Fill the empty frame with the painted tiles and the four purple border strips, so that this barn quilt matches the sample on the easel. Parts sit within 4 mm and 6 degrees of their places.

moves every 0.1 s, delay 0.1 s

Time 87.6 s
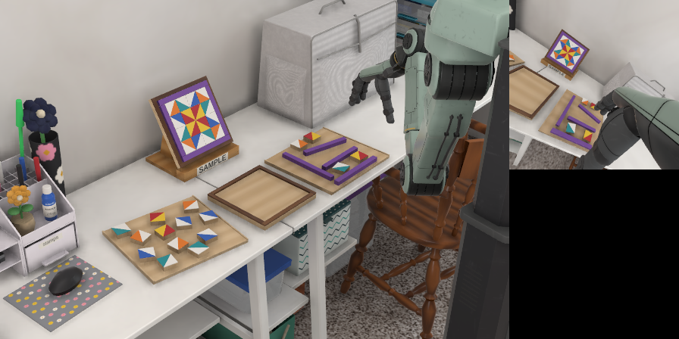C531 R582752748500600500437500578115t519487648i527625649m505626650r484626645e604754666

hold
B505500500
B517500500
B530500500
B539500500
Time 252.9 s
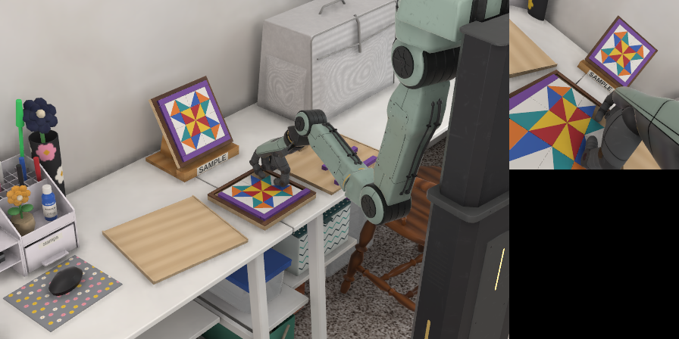C531 R514809743500600500426500568021t522529628i523583631m508554576r486551567e580764651

Rt500495501i500503500
Rt500495501i499504500
Rt501495500i500502500
Rt500496500
R500500500
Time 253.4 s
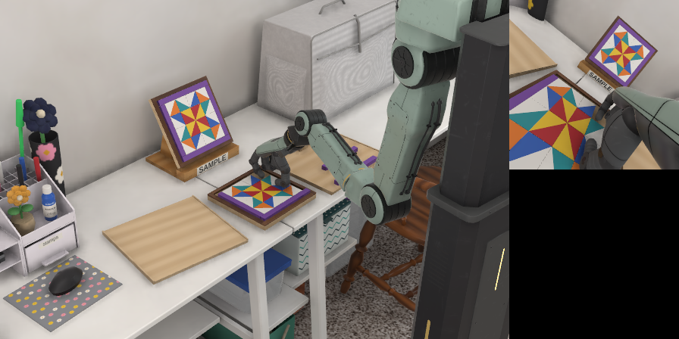C531 R513809743500600500426500568028t522523629i523587631m508554576r486551567e580764651

R500496500
R500491500t500500501
R501489502t500502500i499501499m500499505r500498505
R502489506t500503500m500500507r500499506
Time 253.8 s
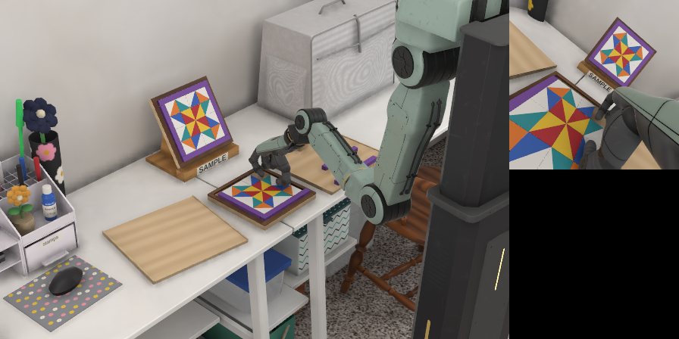C531 R514807743500600500426500568030t522522629i523587631m508554576r486551567e580764652

R505490514m500500507r500499506
R509492524m500500507r500499507
R514495534i500499500m500499506r500499506
R518498543r500499505
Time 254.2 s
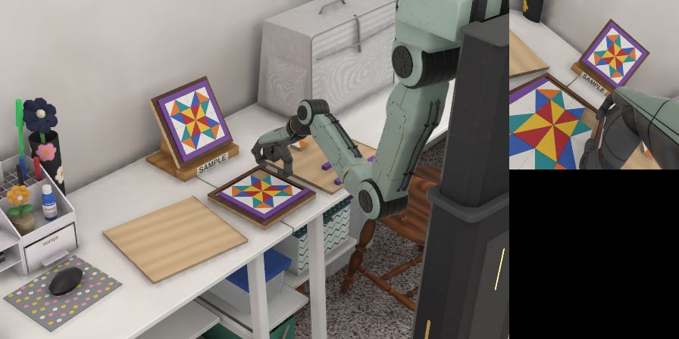C531 R516803749500600500427500568027t522525629i522588630m508554585r486549575e578763656

R521499548500499500500m500499502
R522499550
R521501551
R521503550
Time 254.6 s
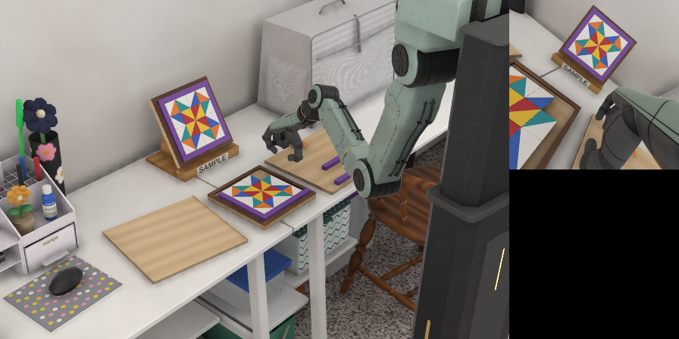C531 R524803769500600499426501567026t522525629i522587630m508552589r486548579e577758672

R520505548501499500500
R519507545
R516508537
R512508528
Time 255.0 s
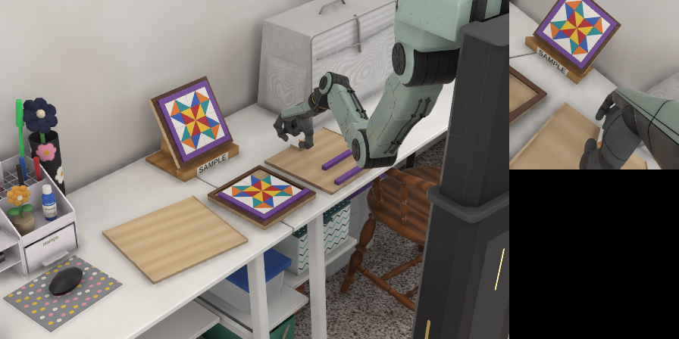C531 R534806793500600499425501566026t522525629i522587630m508552589r486548580e577745695

R506506516
R503504507
R500502502
hold
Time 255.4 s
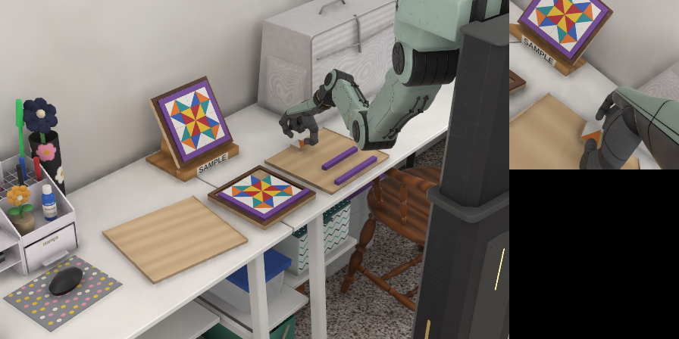C531 R537808799500600499425500566026t522525629i522587630m508552589r486548580e578742699

hold
hold
hold
R500504500
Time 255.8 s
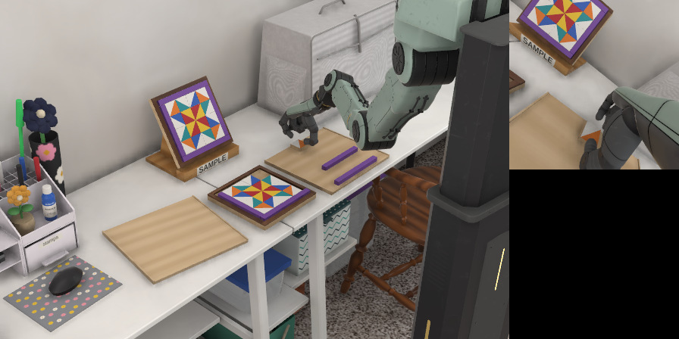C531 R536808800500600500425500566026t522525629i522587630m508552589r486548580e578742699

R499508500
R499509500
R499508500
hold
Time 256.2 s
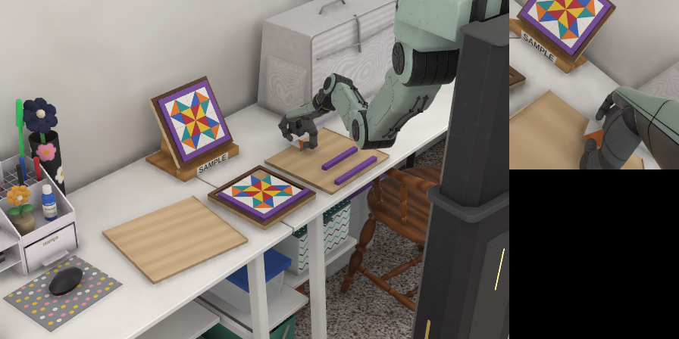C531 R536812800500600500425500566026t522525629i522587630m508552589r486548580e577741700

hold
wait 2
Rt500502499i500499500
Rt500505499i500495500
Rt500505500
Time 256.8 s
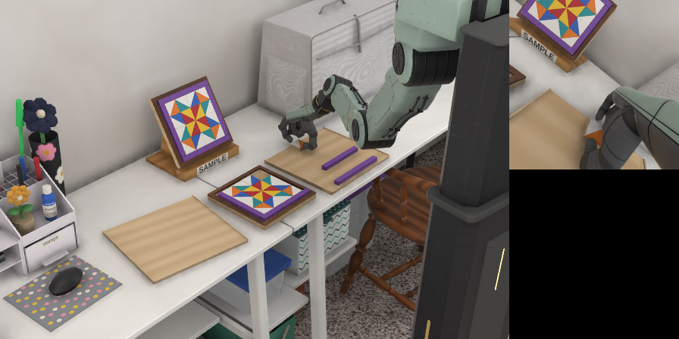C531 R536812799500600500425500566025t522526629i522586630m508552589r486548580e577742700

Rt500504500i500495500
Ri500495500
Rt500499499i500499499
Rt501502499i501497499m500500497r500500497
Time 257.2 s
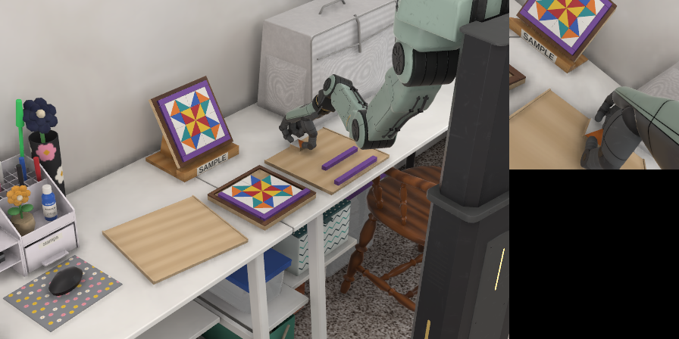C531 R536812800500600500425500566020t522529629i523582631m508552589r486548580e577742700

Rm500500496r500500496
R500499500t501505499i501496499
R500494500i500495499m500500496r500500497
R500488499i500494498m500500496r500500497
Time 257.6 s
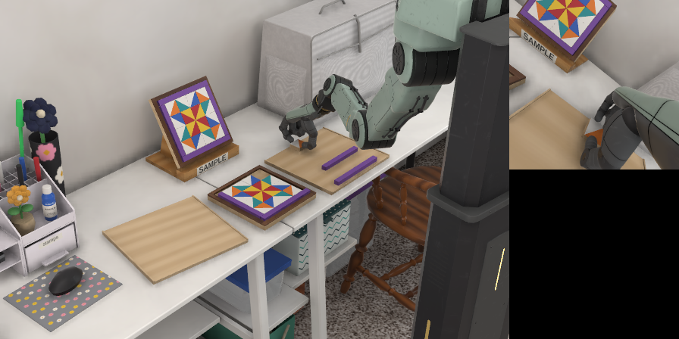C531 R536811799500600500425500566019t523529629i523582631m508552585r486548576e577742700

R499482498500501500500m500500496r500500497
R498479496500504500500m500500496r500501497
R494481490500509500500m500500496r500501497
R489485484499515500500
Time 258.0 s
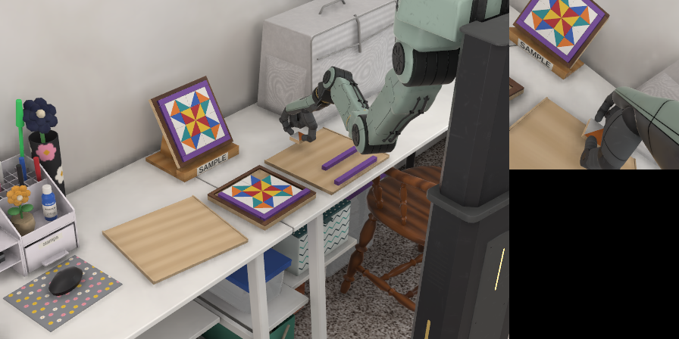C531 R535802797500600500430500572019t523529629i523582631m508552579r486549571e577745695

R485491478499520500500m500501497r500501497
R483494474500524500500
R483498473500526499500
R482499473500526499500t499504498m500501499r500502499
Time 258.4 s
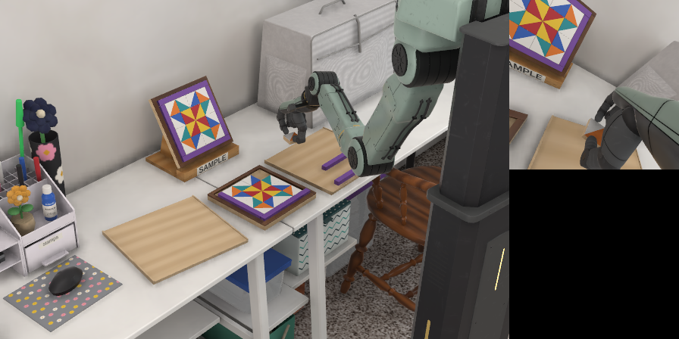C531 R529799788500600500454500589020t523529629i523582631m508553576r486550569e574752684

R482500473500525500500
R482501473500525500500
R482501473500526499500
R482501472500527499500
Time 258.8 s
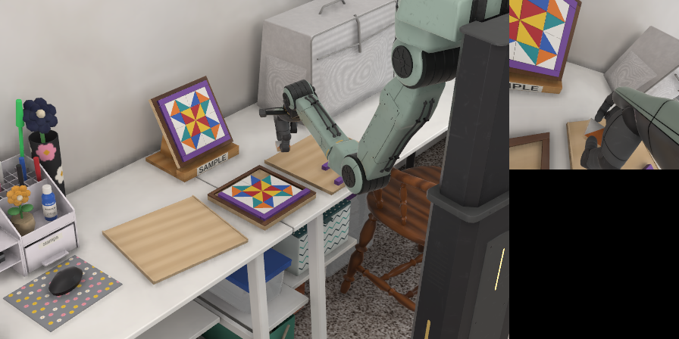C531 R522799776500600500492500600020t522529629i523582631m508554576r486552568e570757672

R481502471499527500500
R480503470499528500500
R479505469499530499500
R479508469499530499500
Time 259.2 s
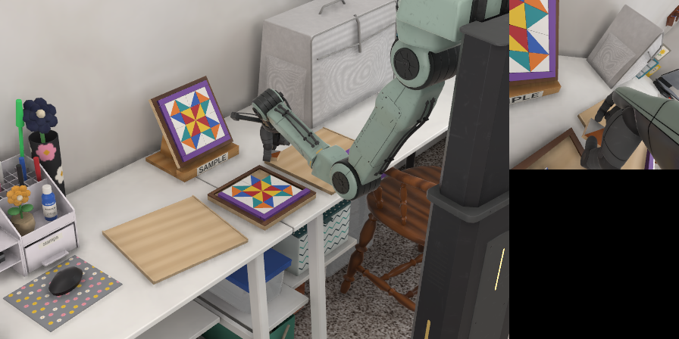C531 R513801761500600501540499592020t522529629i523582631m508554576r486552568e561756667

R482508473499525500500
R486508479499520500500
R491507487499512499500
R496505494499506499500
